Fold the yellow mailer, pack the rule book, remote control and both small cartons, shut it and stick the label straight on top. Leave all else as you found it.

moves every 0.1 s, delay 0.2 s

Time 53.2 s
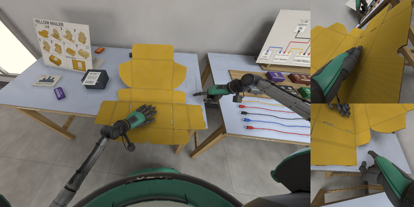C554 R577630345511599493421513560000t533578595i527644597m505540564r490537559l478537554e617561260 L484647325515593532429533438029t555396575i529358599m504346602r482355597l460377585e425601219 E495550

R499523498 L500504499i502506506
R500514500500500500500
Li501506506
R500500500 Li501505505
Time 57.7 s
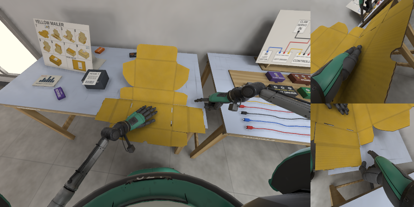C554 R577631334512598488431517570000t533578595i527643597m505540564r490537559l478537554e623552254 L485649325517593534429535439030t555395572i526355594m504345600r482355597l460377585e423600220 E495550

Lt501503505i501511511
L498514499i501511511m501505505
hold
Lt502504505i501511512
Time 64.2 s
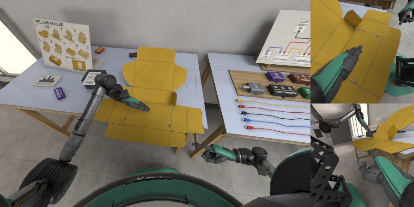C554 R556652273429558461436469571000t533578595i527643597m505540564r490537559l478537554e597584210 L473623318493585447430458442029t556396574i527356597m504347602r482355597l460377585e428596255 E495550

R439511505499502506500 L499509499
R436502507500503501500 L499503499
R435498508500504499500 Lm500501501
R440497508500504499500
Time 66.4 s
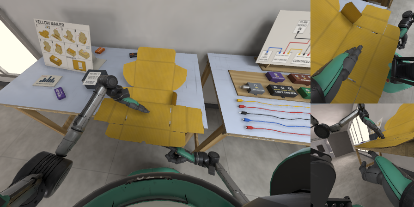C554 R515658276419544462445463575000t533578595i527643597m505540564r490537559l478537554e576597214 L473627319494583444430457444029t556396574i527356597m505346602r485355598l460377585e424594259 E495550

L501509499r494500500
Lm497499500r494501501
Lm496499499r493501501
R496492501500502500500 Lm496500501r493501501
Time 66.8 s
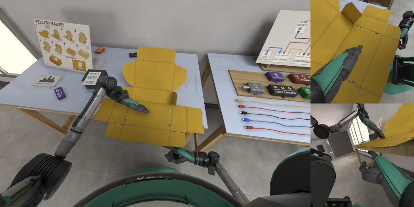C554 R515658276419544462445463575000t533578595i527643597m505540564r490537559l478537554e576597214 L473628319495583445429458443029t556396574i527356597m506347601r485355597l460377585e424594258 E495550

R488477500500504500500 L500509499m496502503r493500500
R483465501499507498500 L500510499r493501500
R484460506497509494500 Lm496503503r492501500
R488459514496511487500i502501499
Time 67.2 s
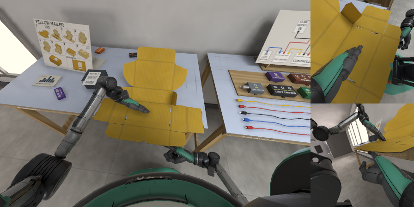C554 R511652276417545465448463577000t533578595i526643597m505540564r490537559l478537554e576596211 L473628319495584445429459443030t556396574i527356597m506345601r484354597l460377585e424594258 E495550

R493460522498512479500i505502498
R498463529500509473500i507503496 L499510498m496503504r492501499
R504468534501504469500i508505493e521500517 Lm496504504r492502500
R509474538501499467500i506506491e510514534 L498511497m497505505r493501499
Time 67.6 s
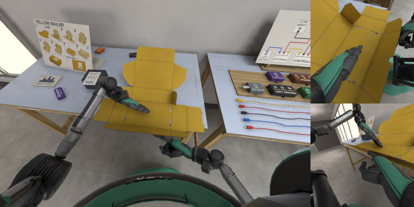C554 R507637281425561475454479586000t533578595i526641600m505540564r490537559l478537554e580588200 L473628319495584446429459443030t556396574i527356597m505345600r483355597l460377585e424594258 E495550

R514481539500495466500i502508489e504522551 L498511497m497505506r493502499
R516489540500491466500i496510486e503524567 Lm497505505r493500497
R516496542500488466500i489510488e501519577 Lm497506507r493500497
R514500535500489473500i486504495e498511565 L499510498m498507508r494501499
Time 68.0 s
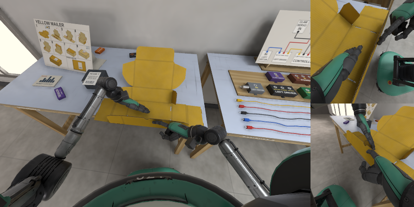C554 R512629295462589473445502584000t533578595i534642596m505540564r490537559l478537554e586592213 L473628319496584446429460443031t556396574i527356597m503344598r482352593l460377585e424594258 E495550

R509501521499495485500i486499502 L499511497m498506508r495503501
R502504503498502500500i486498504 Lt505503502m497507509r496503503
R497504486498509512500i486496506 Lt507504503m496508509r497503504
R496506474499512521500i485494508 Lt509505503m496509509r498504506
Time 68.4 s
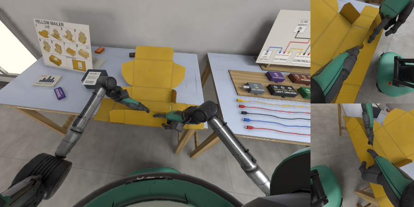C554 R517627305492596473436516576000t533578595i533645594m505540564r490537559l478537554e586597235 L473628320497584446430460442026t548392571i527356597m506344599r479352590l460377585e424594258 E495550

R498509466501511526500i486492507 L500512494t510505504m496510510
R503514463503508525500i493498501 Lt504502502m496510510r499505507
R510518464504506522500i503506494e511464443 Lt499500500m496510511r500505507
R517521467505505517500i514506495 Lr501506508
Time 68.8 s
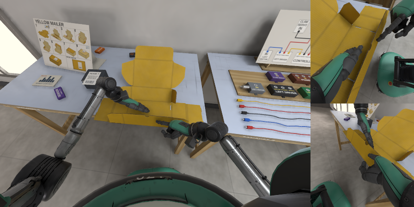C554 R514629293459589478445496583000t533578595i516636605m505540564r490537559l478537554e589592216 L473628320497585447429461441032t559397575i527356597m505344599r479351591l460377585e424594257 E495550

R524522470506505512500i511506494 Lt496498500m496511511r501506508
R522519478505504507500i505505493 Lt494497500m496512512r502507509
R513511490i500504495 Lt499499500r503507509
R504504498
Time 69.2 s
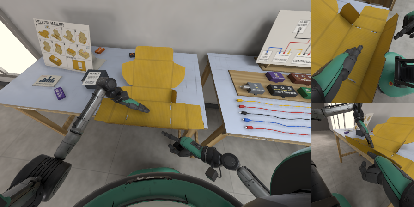C554 R520636281440579489454477586000t533578595i528642599m505540564r490537559l478537554e594577197 L473628320497585447429461441031t556396574i527356597m505345599r479352592l460377585e423594257 E495550

Ri500502497 Lt504502500m495512512r504507509
Lt501500500r504507510
R509504502501500500500 Lm495512513
R526509505503501498500i500503496 Lt499500500m494513513r504509511
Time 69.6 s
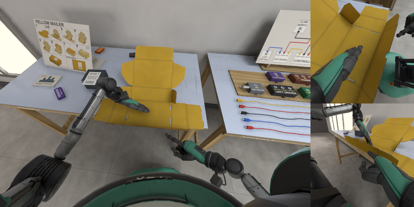C554 R522638279439578490455476586000t533578595i527643597m505540564r490537559l478537554e595575194 L473628320497585448430461441030t556396574i527356597m505345600r480352593l460377585e424594257 E495550

R539514507504502497500 Lt500501500r504509510
R543515507505502497500 Lt499500500m494513513r504509511
R537511512504501498500i500502498 Lm494513513
R527503521502499498500 Lr505508509
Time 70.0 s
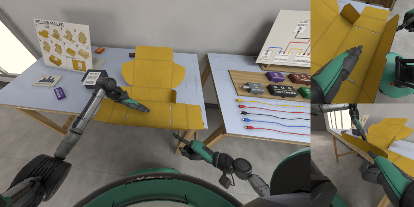C554 R534642281441580495456473586000t533578595i527644596m505540564r490537559l478537554e595573193 L473628320497585448429461441030t556397574i527356597m505346601r481353595l460377585e423594257 E495550

R518495533500496497500i500500499 Lm494513512r505510510
R511491542498492496500i500498502 Lm493512512
R504489547496485494500i499498501 Lm494513512r502508508
R497489547494478492500i498499501 L498513493m494513512r501510509
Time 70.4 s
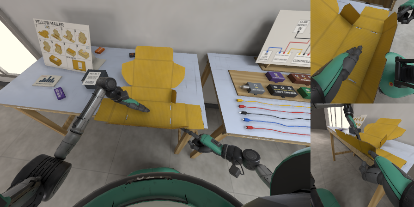C554 R544642291443582495452472583000t533578595i527644597m505540564r490537559l478537554e597576198 L473628320497585448429461441030t555396574i527356597m505346601r485355597l460377585e424594257 E495550

R490490544494472491500i498500499 Lr500509509
R482492538496469493500i499503497e496518579 Lm494514512r499509509
R474494526498468496500i500504497
R466496507500469498500i501502499 Lr498509508
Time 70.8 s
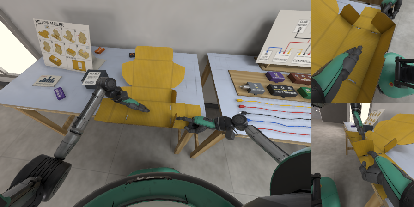C554 R542639308458586472424484563000t533578595i525641598m505540564r490537559l478537554e608580228 L473628320497585448429462441030t555396574i527356597m504346601r485356598l460377585e423594257 E495550

R469498494500475499500i503501499 Lm495514513r497508508
R482500493500486500500i505499501 Lm495515513
R494500498i506498501 Lm495515514r496509509
Lr496508508
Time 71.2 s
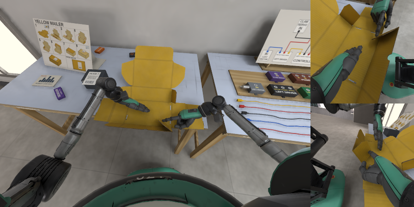C554 R531638309475587457405487529000t533578595i526645596m505540564r490537559l478537554e600587250 L473628320497586448429462441030t555396574i527356597m504347601r485356598l460377585e423594256 E495550

Ri501499501 Lr496508508
Ri497499501 Lm496514514r495508508
Ri494499502
R499501501i492499502
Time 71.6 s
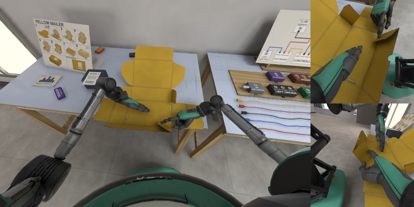C554 R530638309475587457405486528000t533578595i530643596m505540564r490537559l478537554e599587251 L473628320497586448429462441030t555396574i527356597m503347602r484356598l460377585e423594257 E495550

Ri492499501 Lm497514513r495508508
R499501502i496499500 Lr494508508
Ri502500499 Lm498514513
Ri509501498
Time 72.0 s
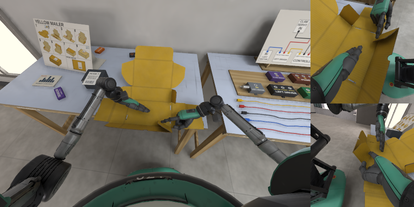C554 R530638309475587457405486528000t533578595i521643598m505540564r490537559l478537554e599587251 L473628320497585448428462441030t555396574i527356597m503346602r484355598l460377585e423594257 E495550

R501500501i514501498 Lr494508507
R511498507502504500500i514501498 Lm499514513r493508507
R525495515505509500500i510498502
R536497518508509500500i500496505
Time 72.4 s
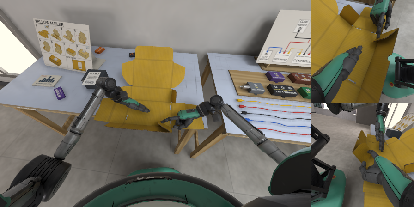C554 R531638309475587458405486528000t533578595i532644595m505540564r490537559l478537554e599587251 L473628320497586448428462441030t555396574i527356597m503346602r484356598l460377585e423594257 E495550

R540501514510506501500i491498504 Lr492507507
R540505503513506502500i490501500 Lm500514513
R540506492516510503500
R536507479518514505500e504493437
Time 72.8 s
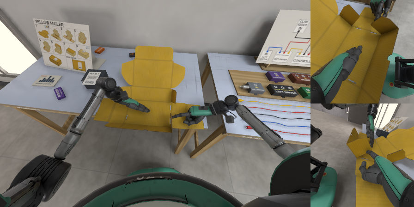C554 R545637316469591472409481537000t533578595i531642599m505540564r490537559l478537554e604584247 L473628320497586448428462441030t555396574i527356597m503346602r484356598l460377585e423594257 E495550

R533508470518518507500i499501499e488499425 Lm501514513r491507506
R527508472515516505500
R515505485508509502500 L497512494
R504502497
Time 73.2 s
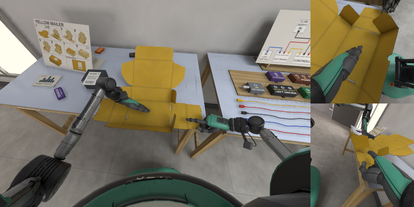C554 R560640308459591503421463549000t533578595i527643597m505540564r490537559l478537554e606581223 L473628320497586448428462441030t555396574i527356597m503347602r484355598l460377585e423594257 E495550

L497513495m502515513r491508507
hold
L497511493
L497507494
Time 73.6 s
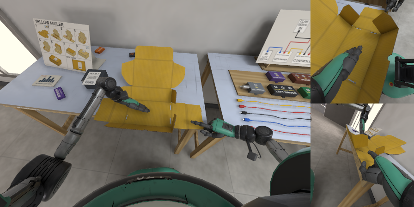C554 R562640306459591509423460550000t533578595i527644597m505540564r490537559l478537554e603581214 L473628320497585448428462442029t555396574i527356597m504347602r483356598l460377585e423594257 E495550

R499500501 L497505495
L497505495m500512511
L497505495m499511510r494508508
L497504495m498509509
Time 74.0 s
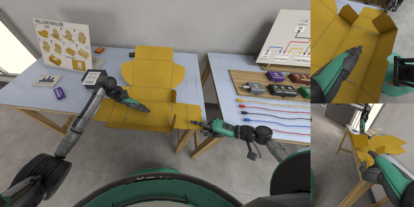C554 R562640306459591509423460550000t533578595i527644597m505540564r490537559l478537554e603581213 L473627319496584446428460443028t555396574i527356597m506350605r480355597l460377585e423594257 E495550

L497504496r496507507
Lm497506506
Lm496505505r497506506
Lm496504503
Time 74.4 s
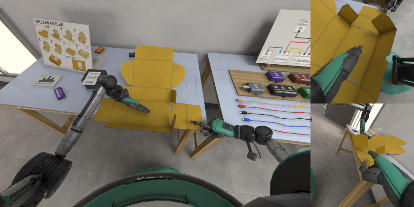C554 R562640306459591509423460550000t533578595i527644597m505540564r490537559l478537554e603581214 L473626319495583445429458444026t555396574i527356597m507353608r478356598l460377585e424594258 E495550

Lm495503502r498506506
R503496510498502496500 L498506497m495502501
R509489529494505487500 L498504497m494504503r499506506
R514483546491506479500 Lm494503503r500506506
R516480553490507477500 L498503498m495502502
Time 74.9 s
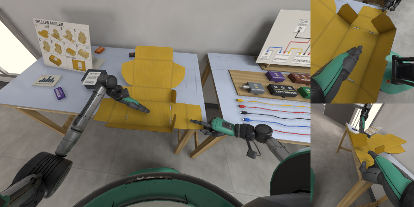C554 R563639308463593508423465553000t533578595i527644597m505540564r490537559l478537554e603580215 L473626318494583444429458444027t555396574i527356597m506352607r477356598l460377585e424594258 E495550

R517480553490508477500 Lm495501501r501505505
R517480552490508476500 Lm495500500r502505505
R515486545492507479500 L498503498m494499499
R511498531495506486500 Lm494499499r503504505
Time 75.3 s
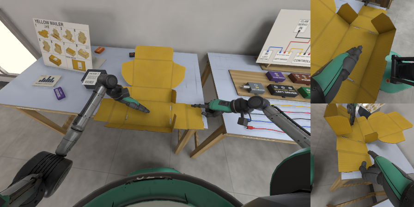C554 R571632329495600495422499563000t533578595i527644597m505540564r490537559l478537554e615572235 L473626318494582443429456445027t555396574i527356597m505352607r478356598l460377585e424594258 E495550

R505512516497503493500 Lm495498498r503504504
R501522505499501497500 L499502499m495497497r504503504
R500522501 Lm495497497r503503503
R500513500
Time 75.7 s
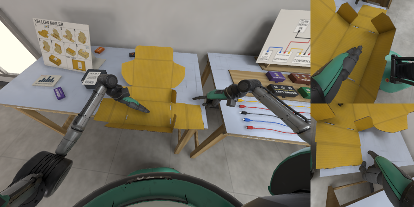C554 R576633340513598487428518567000t533578595i527644597m505540564r490537559l478537554e613572252 L473626318493582443429456445028t555396574i527356597m504349605r481357599l460377585e424593259 E495550

Lm498498498
Lr501502502
Lm499499498
Lm500499499r500501502
Lm500498497r500501501
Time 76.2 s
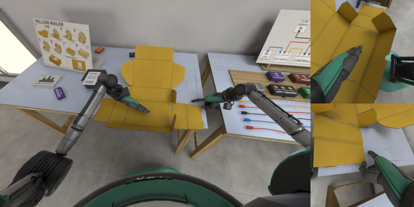C554 R576638340513598487428518567000t533578595i527644597m505540564r490537559l478537554e612574252 L472626318493581442430455445030t555396574i527356597m502347603r483357599l460377585e424593259 E495550

R500499499 Lm500498497r500501501
Lm500499498r500503502
Lm501499498r499501500
Lm501498496r499500500
